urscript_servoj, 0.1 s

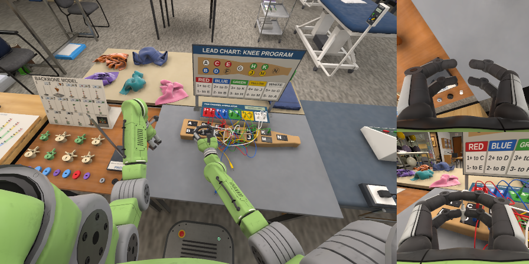R joints -32 -38 80 29 44 22 38, 586 41 896, 95 30 -11, 30 -95 0, 0, tips 19 -6 130, 18 4 130, -18 10 129, -18 -10 129. L joints 13 -6 49 67 125 142 173, 494 297 843, 0 0 -100, -48 -88 0, 19, tips 19 17 130, 18 -18 130, -18 -18 131, -18 18 130. Torso joints 705. Base. Camera 105 9 1541, 57 6 -82, 11 -99 0
servoj([-0.5513, -0.6671, 1.4049, 0.4996, 0.7663, 0.3800, 0.6633]) # right
rq_move(255) # right
set_thumb([0.019, -0.006, 0.130]) # right
set_index([0.018, 0.004, 0.130]) # right
set_middle([-0.018, 0.010, 0.129]) # right
set_ring([-0.018, -0.010, 0.129]) # right
servoj([0.2356, -0.1038, 0.8581, 1.1632, 2.1807, 2.4704, 3.0155]) # left
rq_move(217) # left
set_thumb([0.019, 0.017, 0.130]) # left
set_index([0.018, -0.018, 0.130]) # left
set_middle([-0.018, -0.018, 0.131]) # left
set_ring([-0.018, 0.018, 0.130]) # left
set_torso([0.705])
set_base([0.000, 0.000, 0.0000])

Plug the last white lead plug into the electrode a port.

servoj([-0.5778, -0.6395, 1.3987, 0.4655, 0.7948, 0.4393, 0.6202]) # right
set_thumb([0.019, 0.011, 0.116]) # right
set_index([0.018, -0.021, 0.107]) # right
set_middle([-0.018, -0.016, 0.109]) # right
set_ring([-0.018, 0.016, 0.110]) # right
servoj([0.2362, -0.1048, 0.8573, 1.1652, 2.1821, 2.4685, 3.0161]) # left
set_index([0.018, -0.018, 0.131]) # left
set_base([0.000, 0.000, 0.0005])
